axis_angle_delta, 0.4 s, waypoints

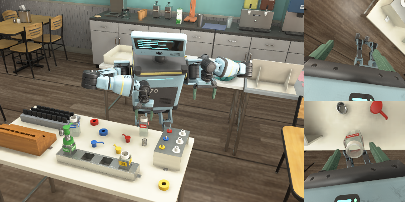R 337 -125 129, 1 0 -100, -22 -98 0, 80. L 323 249 252, 0 0 -100, -1 -100 0, 110. Base. Camera 1756 -285 1049, -86 13 -49, 13 99 3

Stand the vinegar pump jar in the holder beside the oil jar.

right position: 0.0 0.0 -3.0; rotation: 0.50 -0.85 0.17 0.1
left position: 0.0 0.0 0.0
base: 0.0 0.0 0.0
